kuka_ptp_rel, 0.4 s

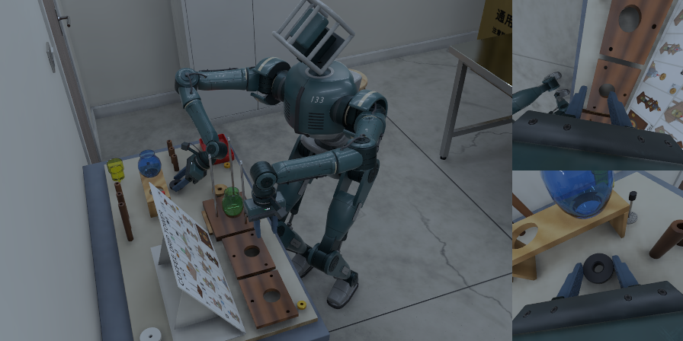R joints 101 38 -125 112 -135 89 129, 514 -278 39, 54 -54 -65, -71 -71 0, 53. L joints 105 29 -102 62 -76 93 92, 587 226 160, 0 0 -100, 87 -49 0, 39. Torso joints 305. Base. Camera 1401 987 1252, -57 -55 -61, -67 74 -5

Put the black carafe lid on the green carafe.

R: PTP_REL {A1 2.63, A2 1.17, A3 1.63, A4 1.39, A5 2.24, A6 1.39, A7 -2.35}
R: GRIP(49.7)
